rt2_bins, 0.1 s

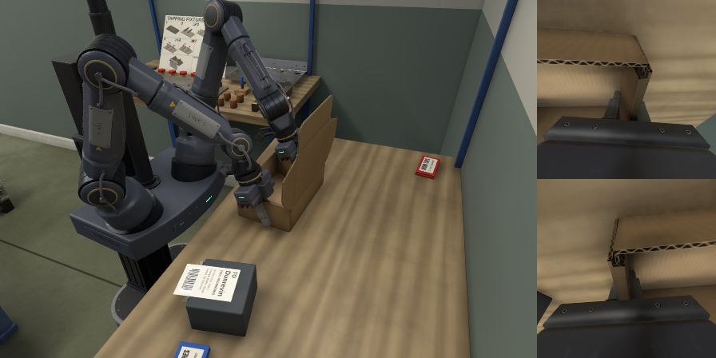R 461 -46 858, 35 0 -94, 0 100 0, 9. L 461 188 872, 38 10 -92, 0 99 11, 21. Base. Camera 805 -649 1471, -40 72 -57, 88 47 -3

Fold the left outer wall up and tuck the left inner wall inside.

0 128 128 128 128 128 128 255 127 128 128 129 128 128 229 128 128 128
